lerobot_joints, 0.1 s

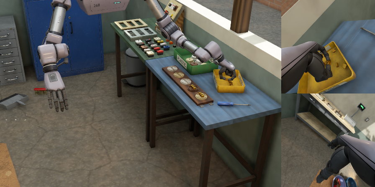R joints 25 25 93 25 -81 1, 592 -424 998, 0 0 -100, 100 0 0, 96, tips 15 -12 123, 26 105 124, 5 106 125, -16 106 122, -40 102 103. L joints 12 27 69 -6 -64 65, 480 587 820, -1 -1 -100, -42 -91 1, 4, tips 15 -34 108, 22 -59 111, 5 -45 63, -12 -43 56, -28 -40 51. Torso joints 518. Base. Camera 1955 -669 1820, -78 36 -50, 42 91 0
{"right_j1.pos": 25.2, "right_j2.pos": 25.4, "right_j3.pos": 92.8, "right_j4.pos": 25.1, "right_j5.pos": -80.7, "right_j6.pos": 1.2, "right_grip.pos": 100, "right_thumb_x.pos": 15.0, "right_thumb_y.pos": -12.1, "right_thumb_z.pos": 123.1, "right_index_x.pos": 25.9, "right_index_y.pos": 105.4, "right_index_z.pos": 124.4, "right_middle_x.pos": 5.0, "right_middle_y.pos": 106.3, "right_middle_z.pos": 125.3, "right_ring_x.pos": -16.1, "right_ring_y.pos": 106.2, "right_ring_z.pos": 121.7, "right_little_x.pos": -39.7, "right_little_y.pos": 102.0, "right_little_z.pos": 103.2, "left_j1.pos": 11.7, "left_j2.pos": 27.4, "left_j3.pos": 68.6, "left_j4.pos": -5.8, "left_j5.pos": -64.0, "left_j6.pos": 64.9, "left_grip.pos": 4, "left_thumb_x.pos": 15.1, "left_thumb_y.pos": -33.6, "left_thumb_z.pos": 108.0, "left_index_x.pos": 22.0, "left_index_y.pos": -59.4, "left_index_z.pos": 110.6, "left_middle_x.pos": 5.0, "left_middle_y.pos": -45.0, "left_middle_z.pos": 62.8, "left_ring_x.pos": -11.8, "left_ring_y.pos": -42.9, "left_ring_z.pos": 55.8, "left_little_x.pos": -27.7, "left_little_y.pos": -39.8, "left_little_z.pos": 50.8, "t1.pos": 518.4, "forward.pos": 0.0, "left.pos": 0.0, "turn_left.pos": 0.0}

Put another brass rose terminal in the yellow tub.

{"right_j1.pos": 25.2, "right_j2.pos": 25.4, "right_j3.pos": 92.8, "right_j4.pos": 25.1, "right_j5.pos": -80.7, "right_j6.pos": 1.2, "right_grip.pos": 100, "right_thumb_x.pos": 15.0, "right_thumb_y.pos": -12.0, "right_thumb_z.pos": 123.1, "right_index_x.pos": 25.9, "right_index_y.pos": 105.4, "right_index_z.pos": 124.4, "right_middle_x.pos": 5.0, "right_middle_y.pos": 106.3, "right_middle_z.pos": 125.3, "right_ring_x.pos": -16.1, "right_ring_y.pos": 106.2, "right_ring_z.pos": 121.8, "right_little_x.pos": -39.7, "right_little_y.pos": 102.0, "right_little_z.pos": 103.2, "left_j1.pos": 13.4, "left_j2.pos": 26.0, "left_j3.pos": 60.0, "left_j4.pos": -7.4, "left_j5.pos": -55.1, "left_j6.pos": 63.2, "left_grip.pos": 0, "left_thumb_x.pos": 19.0, "left_thumb_y.pos": -53.4, "left_thumb_z.pos": 96.4, "left_index_x.pos": 20.0, "left_index_y.pos": -37.3, "left_index_z.pos": 93.6, "left_middle_x.pos": 5.0, "left_middle_y.pos": -44.2, "left_middle_z.pos": 63.3, "left_ring_x.pos": -11.6, "left_ring_y.pos": -42.3, "left_ring_z.pos": 56.0, "left_little_x.pos": -27.5, "left_little_y.pos": -39.9, "left_little_z.pos": 50.7, "t1.pos": 518.5, "forward.pos": 0.0, "left.pos": 0.1, "turn_left.pos": 0.0}
